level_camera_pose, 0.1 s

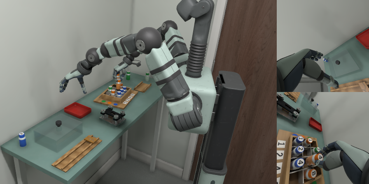R -70 705 1564, -3 100 -2, -92 -3 -39, 16, tips 13 25 104, 20 54 105, 5 53 105, -9 36 47. L -245 554 1079, 0 100 0, 99 0 -15, 81, tips 13 10 103, 18 -89 104, 3 -89 105, -11 -90 102. Base. Camera 825, 3 45 89, 100 -8 0
R483676641497600498408497461016t500500500i500500500m500500500r500500500 L439638520500600500599500485081t500500500i500500500m500500500r500500500 B500500500

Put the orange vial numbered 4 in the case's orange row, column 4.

R482683641497600498408497461002t502518494i498491497m500492497
